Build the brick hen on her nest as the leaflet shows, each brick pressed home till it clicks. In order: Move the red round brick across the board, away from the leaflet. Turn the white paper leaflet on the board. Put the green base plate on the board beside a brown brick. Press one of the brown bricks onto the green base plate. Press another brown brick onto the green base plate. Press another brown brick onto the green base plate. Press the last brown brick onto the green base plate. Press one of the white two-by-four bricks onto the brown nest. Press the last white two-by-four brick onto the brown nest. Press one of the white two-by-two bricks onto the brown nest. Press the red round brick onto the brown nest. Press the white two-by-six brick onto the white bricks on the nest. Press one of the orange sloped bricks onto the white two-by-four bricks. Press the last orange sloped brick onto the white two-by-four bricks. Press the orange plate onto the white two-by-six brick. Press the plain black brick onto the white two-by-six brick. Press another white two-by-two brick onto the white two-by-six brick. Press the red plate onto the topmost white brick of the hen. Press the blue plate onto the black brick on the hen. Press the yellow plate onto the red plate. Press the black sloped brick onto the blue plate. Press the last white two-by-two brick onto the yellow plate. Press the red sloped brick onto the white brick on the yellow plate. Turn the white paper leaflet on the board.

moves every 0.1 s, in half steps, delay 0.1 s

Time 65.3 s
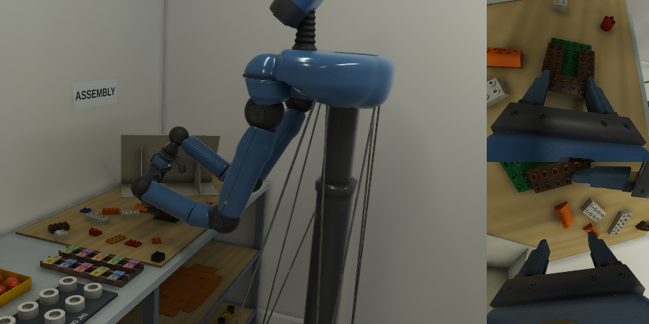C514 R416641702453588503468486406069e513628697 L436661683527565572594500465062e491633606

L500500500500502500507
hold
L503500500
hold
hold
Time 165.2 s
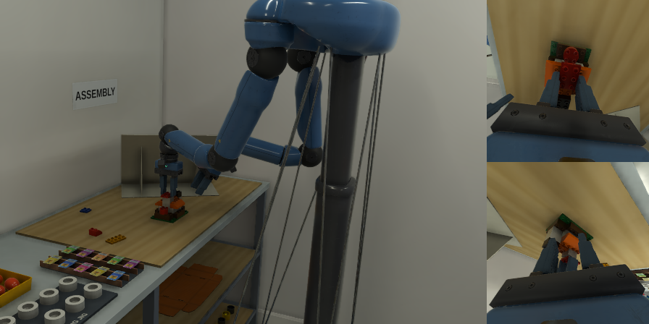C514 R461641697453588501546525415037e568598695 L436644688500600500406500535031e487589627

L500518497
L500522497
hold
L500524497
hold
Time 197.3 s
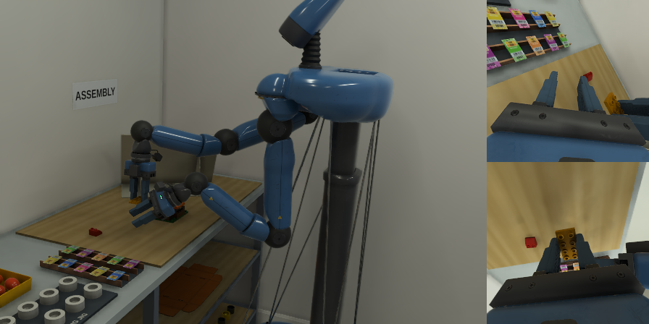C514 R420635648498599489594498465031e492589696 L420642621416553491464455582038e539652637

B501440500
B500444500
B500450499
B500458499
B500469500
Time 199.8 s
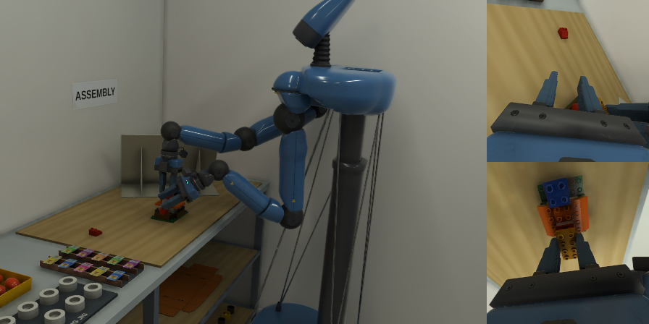C514 R435642686497600492594500465031e506594729 L434641658416553492464456582038e551652670

R500506500
R500506500
R500510500
R501518501
R501524501
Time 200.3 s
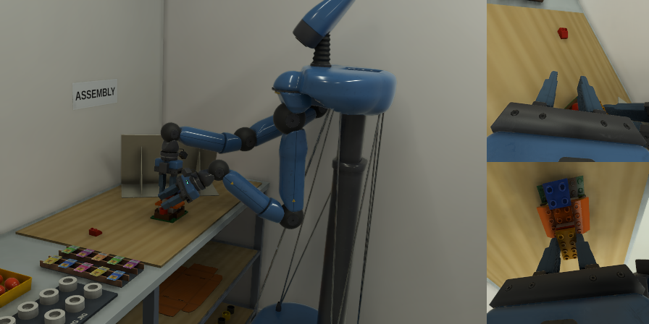C514 R435643686496600492594501465031e506595729 L434641658416553492464456582038e551652670

R501530501502500496500
hold
hold
hold
R501514501500500500500
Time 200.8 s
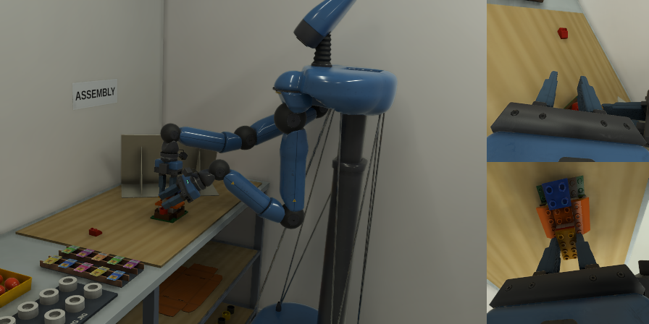C514 R435644686497600492594500465031e506593729 L434641658416553492464456582038e551652670

R500502500500500500510
R500500500500500500507
hold
hold
hold
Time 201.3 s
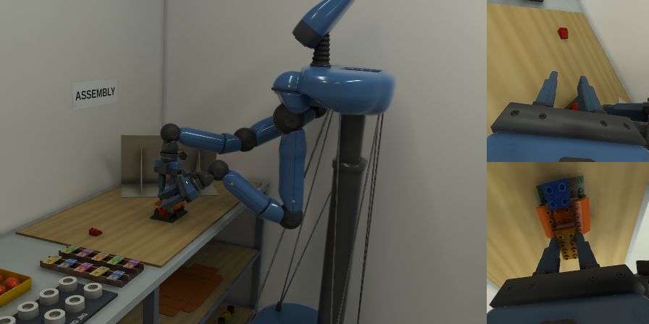C514 R435644686497600492594500465038e506595729 L434641658416553492464456582038e551652670

hold
R500498500
R500486500
R501476501501500501500
R505474514501504504500
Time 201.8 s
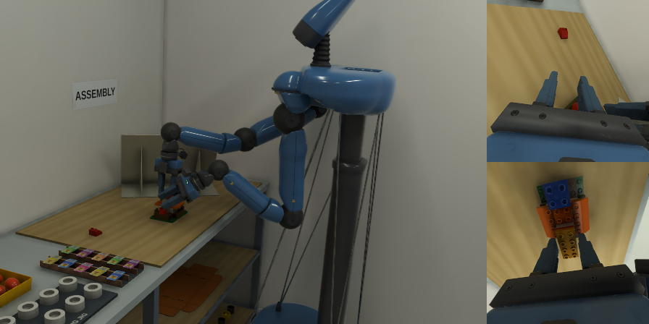C514 R435640687496600492594501465038e506595729 L434641658416553492464456582038e551652670

R511480530501510507508
R518486551501518513500
R526490565502522517500
R532496581503526521500
R537500593501530526500
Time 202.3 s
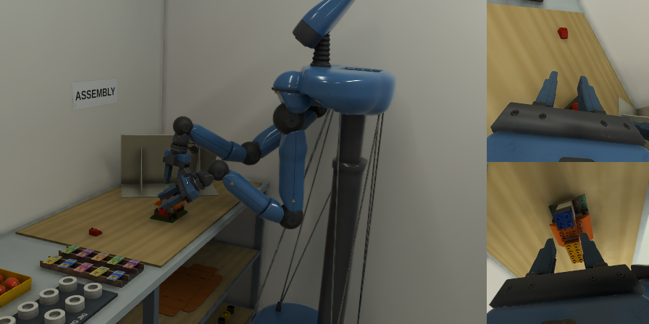C514 R440637701481598495585514449046e515615737 L434641658416553492464456582038e551652670

R541506597499530525500
R541508597500530524500
R543510596502530523500
R547510595500528521500
R551510594499526520500
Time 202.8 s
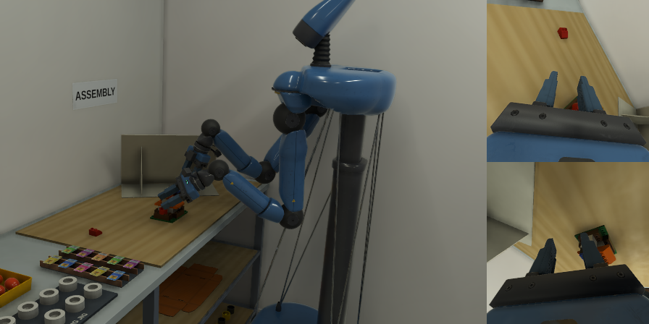C514 R452639728458591502563531428046e534637750 L434641658416553492464456582038e551652670

R553508592500524518500
R556508590502522517500
R559508590502520517500
R559508590502518517500
R557510588501516516500
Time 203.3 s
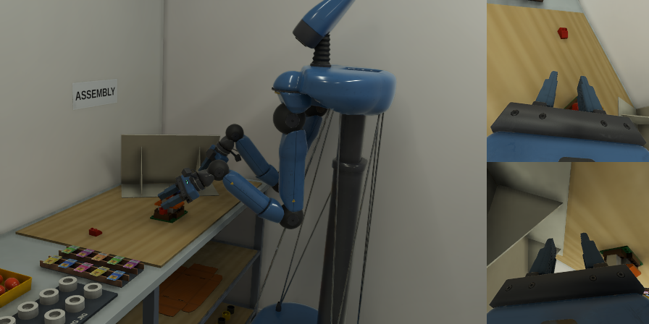C514 R468641753445582512541539418046e555648762 L434641658416553492464456582038e551652670

R557510588502514514500
R556510590504512513500
R550508592502512511500
R546506593504510510500
R531502598502508509500
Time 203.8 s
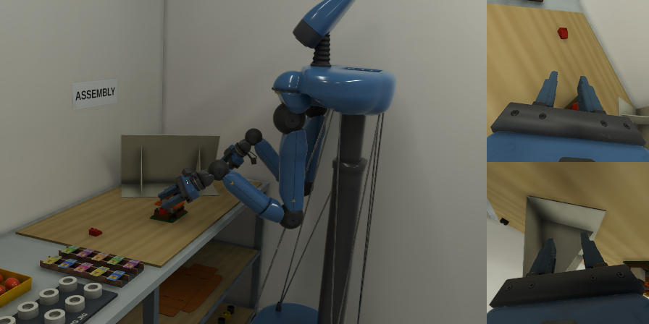C514 R482644779437575520526545415046e580652770 L434641658416553492464456582038e551652670

R514498603501508504500
R493496603500510503500
R476494602499510501500
R459494595497512500500
R444496587494514500500
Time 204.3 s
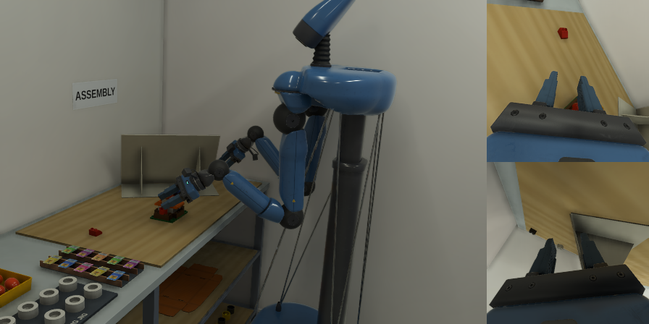C514 R478642809437574525516543411046e573652772 L434641658416553492464456582038e551652670

R432500580492518500500
R424504574489522499500
R420506566486524499500
R417506563484526501500
R413508562484530501500
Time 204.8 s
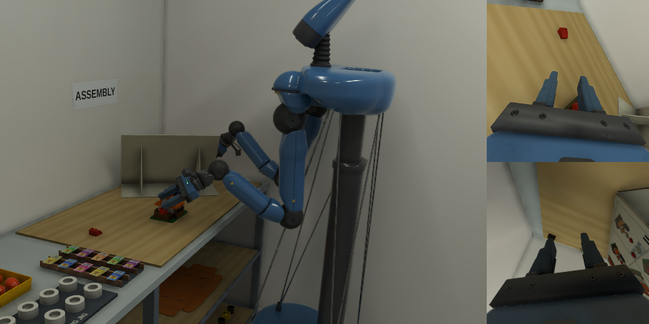C514 R456644829443577528496531405046e551646784 L434641658416553492464456582038e551652670

R413512559482534500500
R413514556480536502500
R412514555480538502500
R411516553480542502500
R409518549479544503500
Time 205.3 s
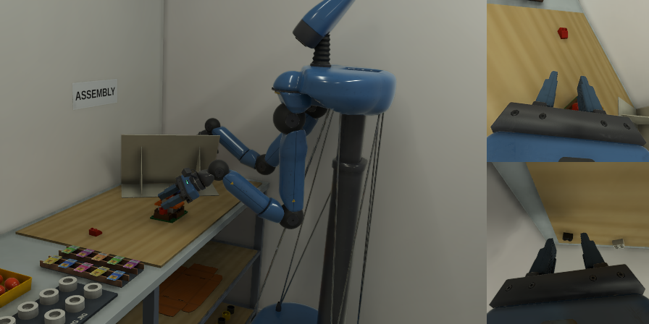C514 R435648843452582531465515408046e529632794 L434641658416553492464456582038e551652670

R415518543481542503500
R423518540484540503500
R434514532487534504500
R451510523490526504500
R468506512493516501500
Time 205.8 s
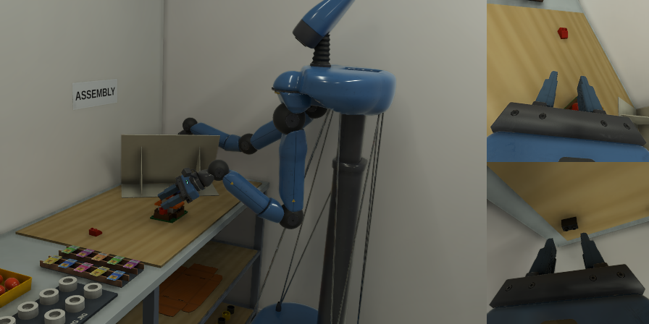C514 R415654855462586534434501425046e511611802 L434641658416553492464456582038e551652670

R480504505497510500500
R489500499
hold
R499498499499500501500
hold
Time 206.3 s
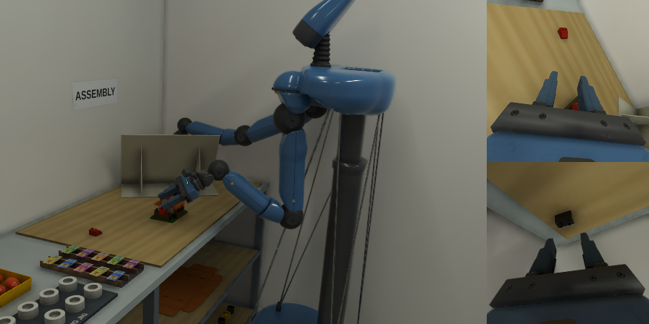C514 R413654855463586534432500427046e508605803 L434641658416553492464456582038e551652670

R500500500500500500500
R499504499500494500500
R497510497500486500500
R500514497500482500500
R500516497500480500500
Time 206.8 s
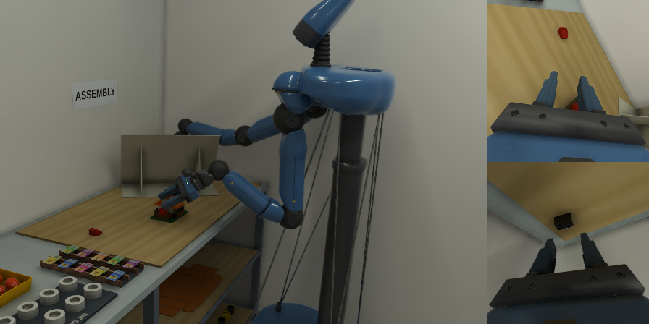C514 R413656855460586530440500420046e509606803 L434641658416553492464456582038e551652670

R500522500500484500500
R500532500
R500532500
R500524500
R500512500
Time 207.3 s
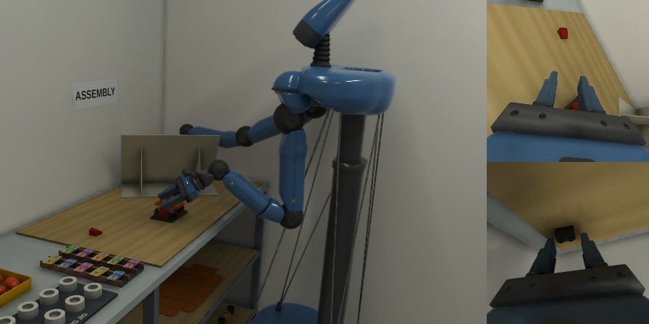C514 R413664855458587528444500417046e509606804 L434641658416553492464456582038e551652670

hold
hold
R501500499500500500460
R501500499500500500460
R500500500500500500460
hold
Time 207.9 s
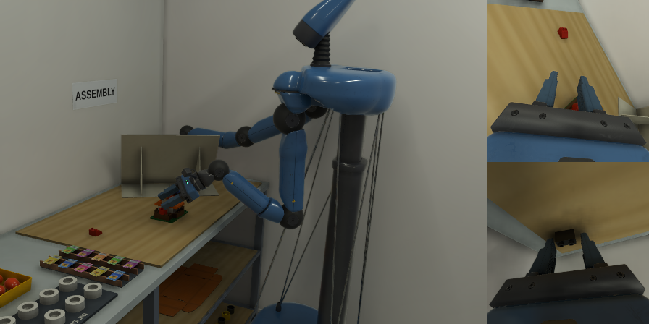C514 R413664855458587528444500417035e509606804 L434641658416553492464456582038e551652670

R500498500500500500460
R500498500500500500469
hold
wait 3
R501486499
R503472495500498500500
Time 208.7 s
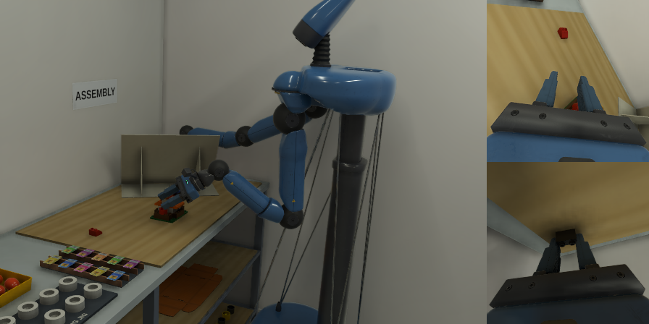C514 R413663855458587528444500417031e509607804 L434641658416553492464456582038e551652670

R508458479501492499500
R514446458503484500500
R520438439503478500500
R527436425504474499500
R529434418506472500500
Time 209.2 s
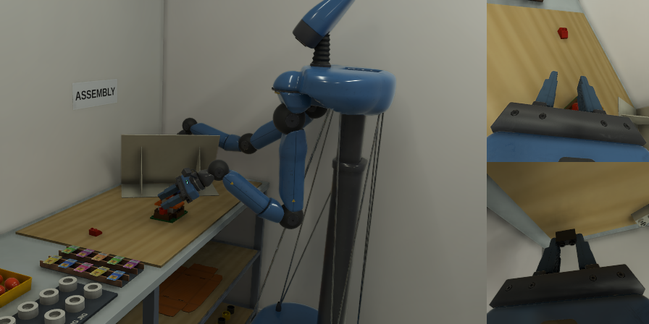C514 R417648842454586523458502409031e515618798 L434641658416553492464456582038e551652670

R527436417506470500500
R526438415505470503500
R527438417507472505500
R526438415507472505500
R525436416505472506500
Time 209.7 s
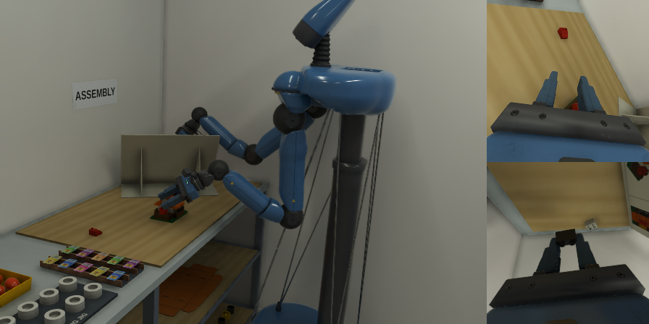C514 R425632822447583516481507402031e520626790 L434641658416553492464456582038e551652670

R523434418507474507500
R522434419508476509500
R522432419507476510500
R522430419508476512500
R519430419508478512500
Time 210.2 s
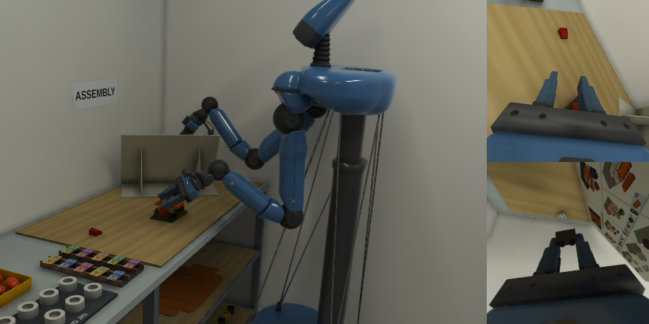C514 R431614799437577508504514401031e520628782 L434641658416553492464456582038e551652670

R517432417508480512500
R515434414509480513500
R512438414511480512500
R508444410512480508500
R505456404514480506500
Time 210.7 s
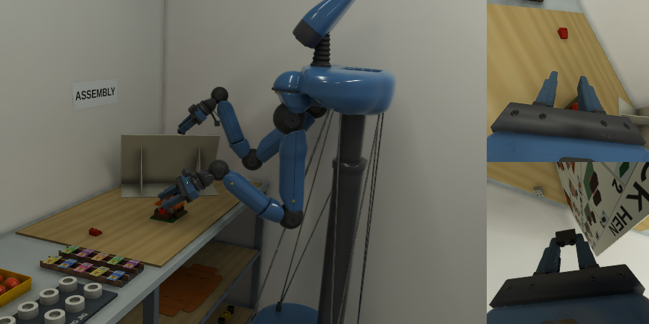C514 R436594773427568501522526406031e516625772 L434641658416553492464456582038e551652670

R501478400513480502500
R500500398513478496500
R501526402510476491500
R502550409509476486500
R503564417508474482500
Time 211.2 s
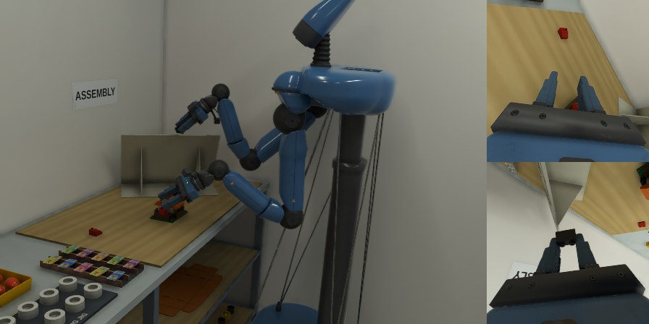C514 R437596749430571495541534415031e516624757 L434641658416553492464456582038e551652670

R507568421505472479500
R509572423501470477500
R509574423500468476500
R507572424496466477500
R507570424493464477500
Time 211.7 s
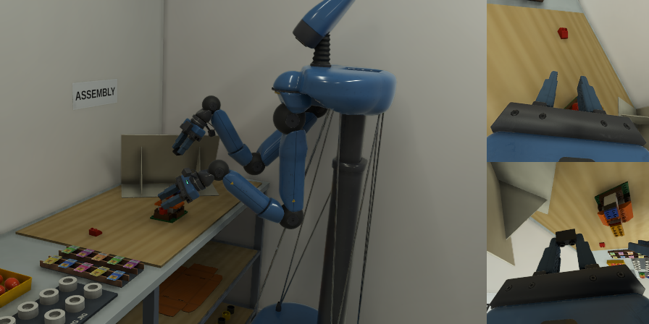C514 R438615726450584480569525432031e519626752 L434641658416553492464456582038e551652670

R507570424488462478500
R507566424486462481500
R507558432485466484500
R506546447487472488500
R505532463489482494500
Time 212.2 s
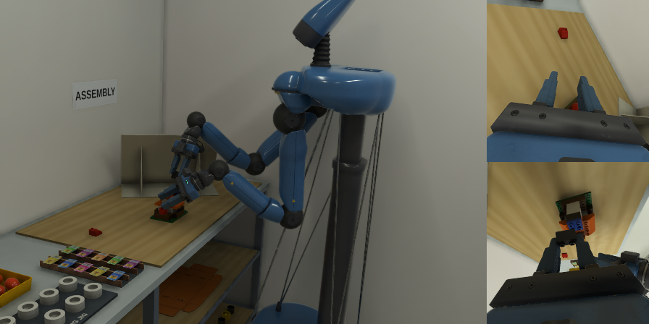C514 R440634706477588458591504458031e518625751 L434641658416553492464456582038e551652670

R503520479495490497500
R500508492
R500500497497498500500
hold
hold
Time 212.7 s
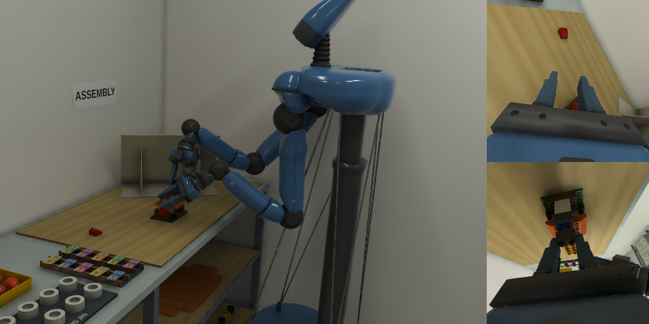C514 R441638702482586453594500465031e519625751 L434641658416553492464456582038e551652670

R499510501
R497518500
R499514499
R500506500
R500504500
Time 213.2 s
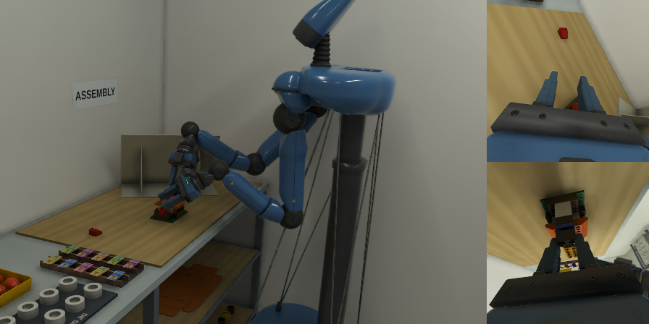C514 R441640702482586453594500465031e519626751 L434641658416553492464456582038e551652670

R500504500
R500508500501500499500
R501514501
R500518503503500497500
R500522503
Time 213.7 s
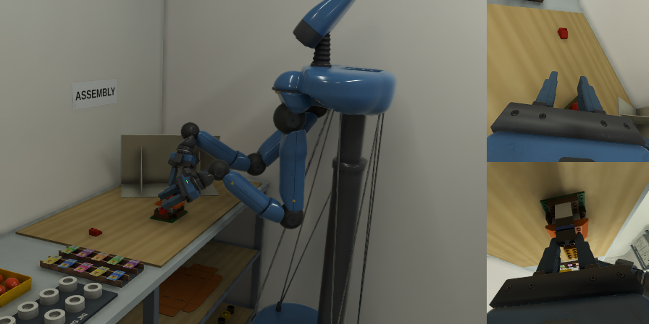C514 R441642702482586453594500465031e519626751 L434641658416553492464455582038e551652670

hold
hold
hold
R500510500501500499500
R500502500500500500510
R500500500500500500507
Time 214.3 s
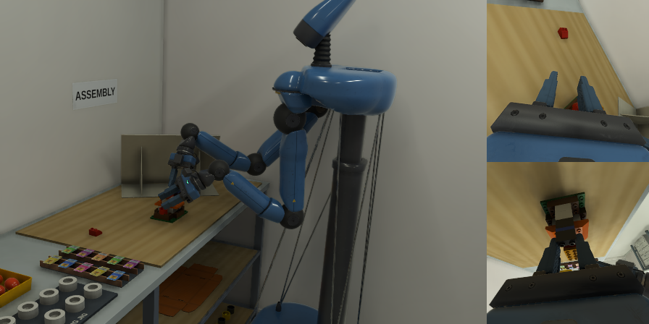C514 R441642702482586453594500465031e519626751 L434642658416553492464456582038e551652670

hold
hold
R500500500
hold
R500496500
R500484500 L492496497507496499500
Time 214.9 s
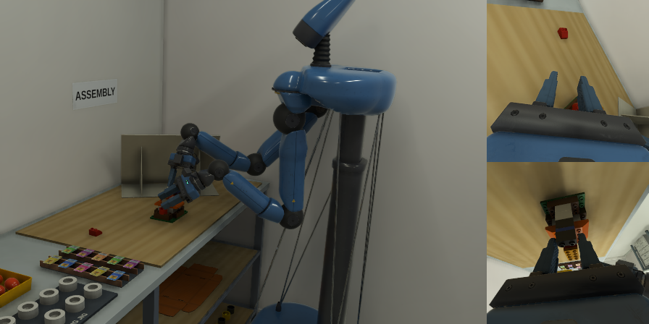C514 R441642702483586453594500465038e519626751 L434641658416553492464456582038e551652670

R500470500 L482490495516490497500
R500458508500506500500 L467484490527480492500
R500448518497516500508 L453478486539472489500
R499436538494532500500 L443472484543468488500
R501428558492548497500 L440470484546464488500
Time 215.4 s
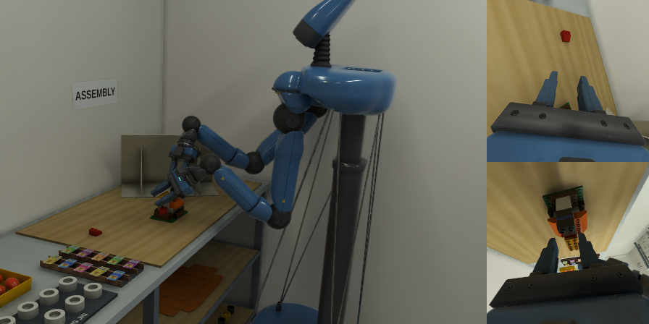C514 R440629707476586454588499453038e517624752 L423637655421561491446438557038e530651667

R502426571487556498500 L443468484546462488500
R502430574483560499500 L443470484545460487500
R502434574480560499500 L441470483542458487500
R502436574477558499500 L440470481540458488500
R500438572476556500500 L441472483540456488500
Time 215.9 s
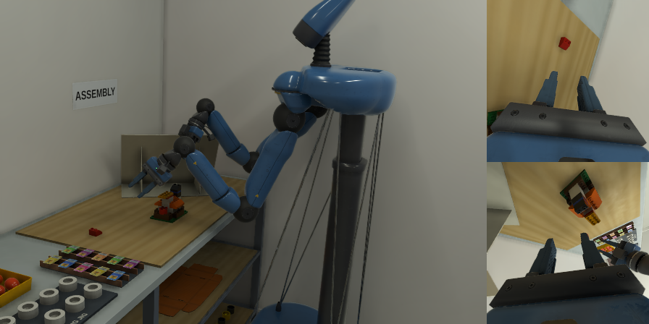C514 R441609727453579460549486414046e517626759 L406628650433573492426433503038e501642663

R499438574473556500500 L441472483539456487500
R496440573469554501500 L441472483538454488500
R496442573467552500500 L443472484535452488500
R491448577463552495500 L443474484533452489500
R486458580461550492500 L443478484530452489500
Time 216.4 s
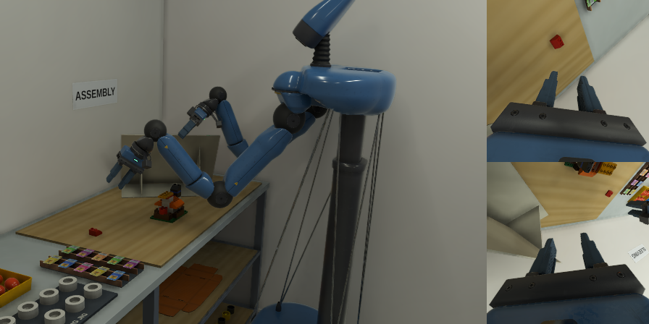C514 R440594745436569467506461408046e514624768 L392622646445583492429448453038e480626659

R477480579458544489500 L451486485526458490500
R467500577457540485500 L461492489520466493500
R463516570456540481500 L475502493513478496500
R458524561456540478500 L486506496506488497500
R456530556456538478500 L495506497501494499500
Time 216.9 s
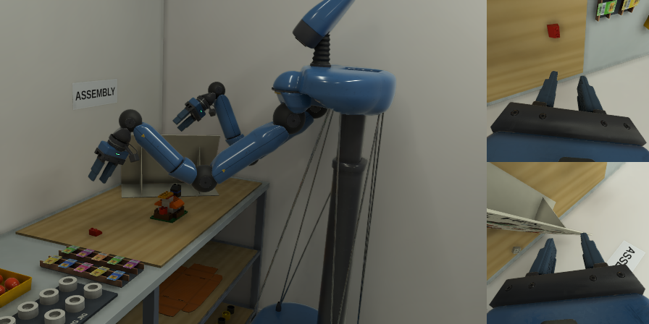C514 R431593766432566467464431437046e513622781 L381620642453588493445465424038e471616657

R456532553459538478500
R456534553459540478500
R455534551459542478500
R455532551459542478500
R455532551457542479500
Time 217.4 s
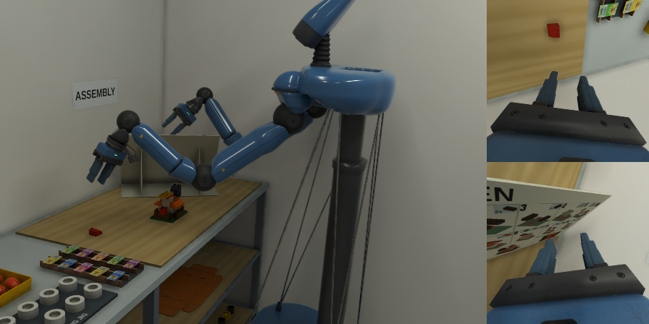C514 R418602781435567465432427487046e512618788 L380620642454588492446465423038e471616657

R455532551459542481500
R455532551460542479500
R456532553460544479500
R454530554460544482500
R454530554460544482500
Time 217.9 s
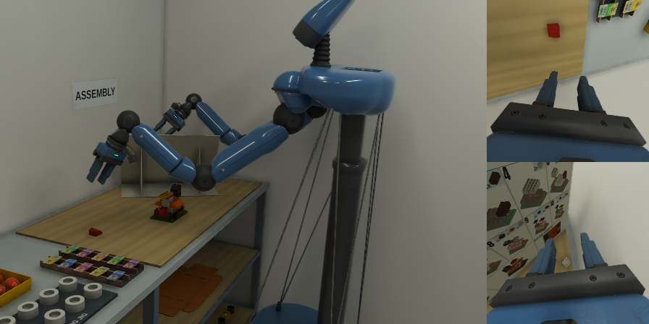C514 R405612795434567465426449543046e509612795 L380620642454588492446465423038e471616657

R454528554460544482500
R454526554458544483500
R456526556460542485500
R462522547467536487500
R468518539472530490500
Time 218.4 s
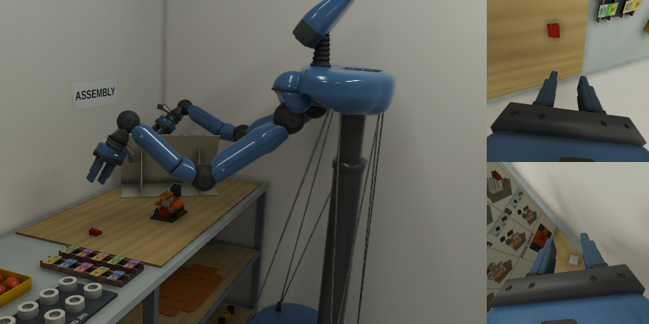C514 R392620812431565467449489585046e504600801 L380620642454588492446465423038e471616657

R477512526481522493500
R489506515489514497500
R495500507496506498500
hold
hold
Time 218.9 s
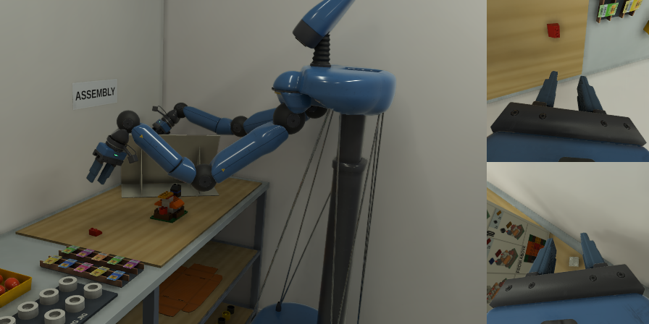C514 R388622816430564468459500591046e502594803 L380620642454588492446465423038e471616657

hold
R501504499 L500502500
R501514499e500514500 L500512500e501514499
R500528500e500528500 L503528500e500530500
R500540500e500538500 L501540501e501542499
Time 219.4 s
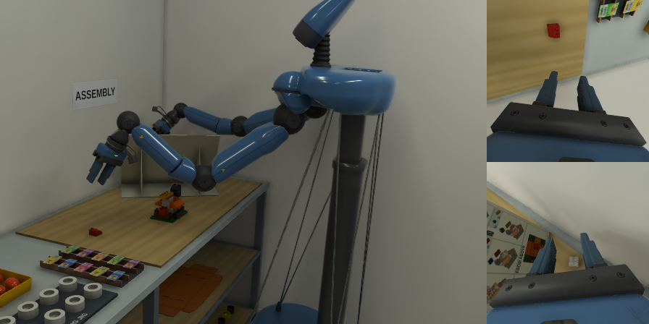C514 R389625816430564468459500591046e503598803 L380623642454588492446465423038e471619657

R500548500e500540500 L500548500e503544500
R500546500e500538500 L500546500e503542500
R500538500e500536500 L500538500e501540499
R500534500e500538500 L500534500e499538499
R500538500e500540500 L500538500e500540500
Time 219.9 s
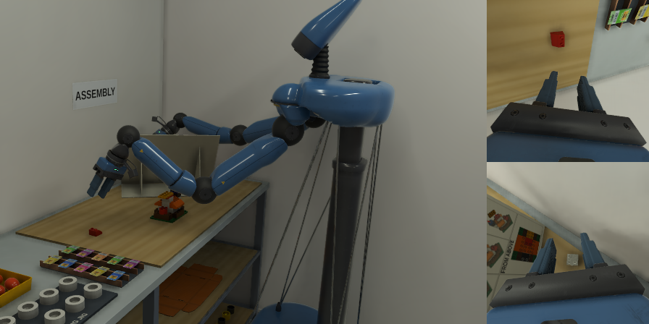C514 R388637816430564468458500591046e503608803 L380635642454588492446465423038e471631657

R500538500e500540500 L500540500e500540500
R500538500e500540500 L500538500e501540499
R501536499e500540500 L501536499e499540499
R503536500e500540500 L501536499e499540499
R501534501e500538500 L500534500e499538499
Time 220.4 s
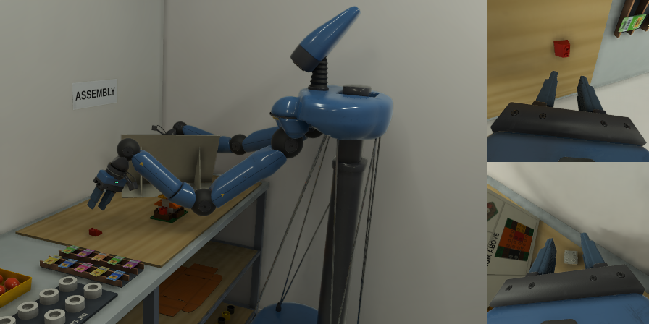C514 R388648816430564468458500591046e503620803 L380646642454588492446465423038e471642657

R500526500e499534501 L500526500e496534498
R500512500e499520501
hold
hold
L503502500
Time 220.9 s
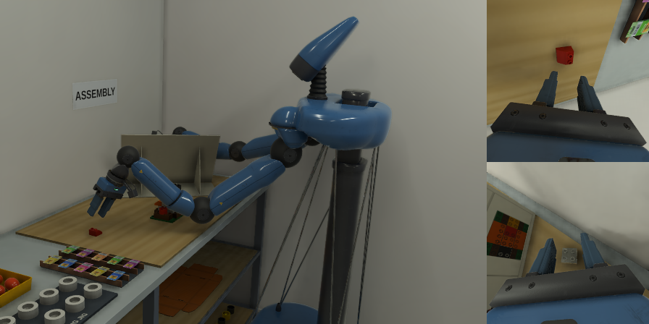C514 R388652816430564468459500591046e502624803 L380650642454588492446465423038e471646657

hold
hold
R501508499500508500500
R504514499499518499500
R507518499499524499500
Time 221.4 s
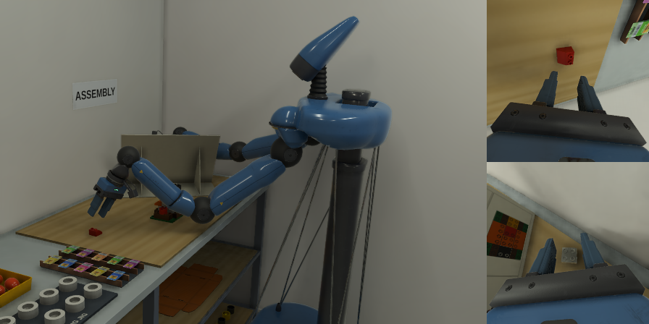C514 R389654816429564471463500593046e504629802 L380651642454588492446465423038e471646657

R507518499500524500500
R504524499500516500500
R501530499
R500528500
R500520500
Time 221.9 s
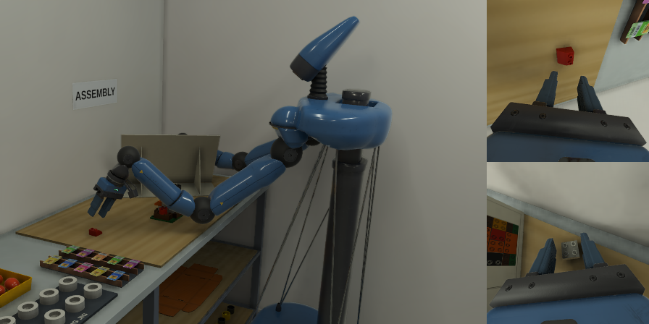C514 R390661816426565481476500597046e507637798 L380651642454588492446465423038e471646657

R500510500
hold
hold
R501500499500500500460
R501500499500500500460
R500500500500500500460
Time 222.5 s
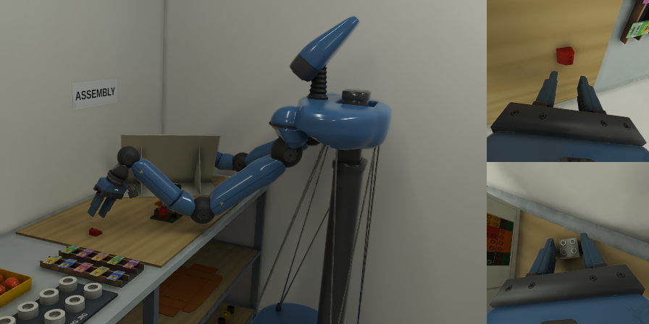C514 R390663816426565481476501597045e507637798 L380651642454588492446465423038e471646657

hold
R500498500500500500469
hold
hold
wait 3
R503486500 L500500500504492499508
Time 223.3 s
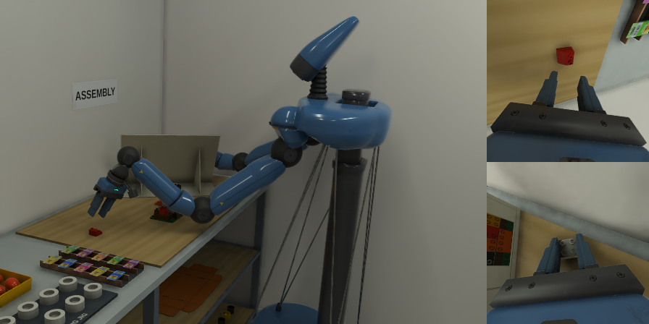C514 R390662816426565481476501597030e507637798 L380651642454588492446465423038e471646657

R506470497 L501500499510484496500
R519452486501496501500 L500500497517472492500
R534438469501492501500 L500500497523460490500
R548430457501488501500 L500500497526452487500
R555424451501486501500 L502502496526448487500
